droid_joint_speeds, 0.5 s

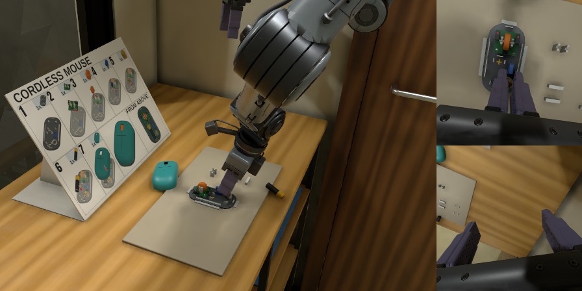R joints 15 0 -7 98 26 -112 130, 501 -206 287, 3 13 -99, 54 -83 -9, 94. L joints 32 37 -94 91 -18 -52 -72, 346 154 39, 33 0 -94, 0 -100 0, 11. Torso joints 702. Base. Camera 67 952 646, 31 -80 -51, -92 -39 5

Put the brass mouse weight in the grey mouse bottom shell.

[0.00, 0.00, 0.00, 0.00, 0.00, 0.00, 0.00, 0.00, 0.00, -0.01, -0.01, -0.01, 0.02, -0.02, -0.01, 0.73, 0.000, 0.000, 0.000, 0.000]
